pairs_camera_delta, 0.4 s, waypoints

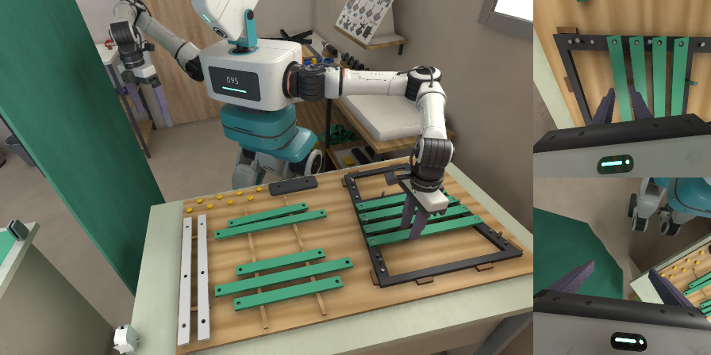R -399 -229 1054, 10 76 64, 84 28 -47, 128. L 393 143 822, 10 77 64, -17 -62 77, 34. Base. Camera 724, -10 -76 -64

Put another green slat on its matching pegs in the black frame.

R: position x=+0 y=+0 z=+0 | L: position x=-58 y=-22 z=-37 | base forward=+0 left=+0 turn_left=+0.0
